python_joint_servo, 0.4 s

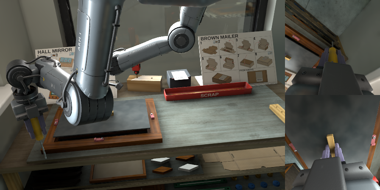R joints 13 -5 -28 62 -7 -75 -6, 438 -36 74, 0 0 -100, 65 -76 0, 18. L joints 5 12 -19 92 81 -104 97, 402 290 188, 0 0 -100, 36 93 0, 27. Torso joints 786. Base. Camera -311 632 671, 54 -70 -47, -81 -59 -6
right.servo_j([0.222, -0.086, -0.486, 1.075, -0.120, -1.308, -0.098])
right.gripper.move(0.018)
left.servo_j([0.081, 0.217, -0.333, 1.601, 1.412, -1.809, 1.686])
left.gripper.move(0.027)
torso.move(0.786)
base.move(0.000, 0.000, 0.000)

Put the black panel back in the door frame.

right.servo_j([0.234, -0.099, -0.469, 1.017, -0.128, -1.260, -0.106])
right.gripper.move(0.000)
left.servo_j([0.082, 0.217, -0.332, 1.601, 1.411, -1.809, 1.686])
left.gripper.move(0.000)
